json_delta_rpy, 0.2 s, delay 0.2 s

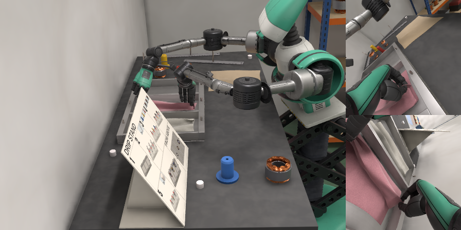R 725 -153 60, 43 -9 -90, 21 98 0, 0, tips 15 40 124, 17 55 125, 7 44 65, -10 42 58, -22 41 53. L 502 -89 41, 1 0 -100, 27 96 0, 0, tips 15 -46 122, 19 -58 125, 3 -58 125, -13 -52 121, -27 -54 109. Base. Camera 758 1527 845, -9 -88 -46, -99 14 -7

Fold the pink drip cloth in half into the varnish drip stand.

{"right": {"position": {"x": -0.1, "y": -1.2, "z": 0.6}}, "left": {"position": {"x": 0.2, "y": -0.3, "z": 0.3}}}
